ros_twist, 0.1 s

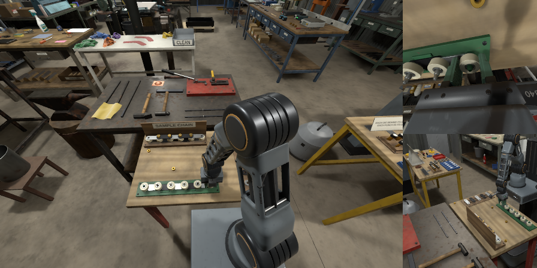R 306 104 40, -7 0 -100, 1 -100 0, 36. Base. Camera 18 163 724, 66 -3 -75, -5 -100 0

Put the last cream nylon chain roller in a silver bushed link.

twist: {linear: {x: -0.001, y: 0.000, z: -0.008}, angular: {x: 0.00, y: 0.00, z: 0.00}}
gripper: {position: 0.026}
cmd_vel: {linear: {x: 0.000, y: 0.000}, angular: {z: 0.00}}
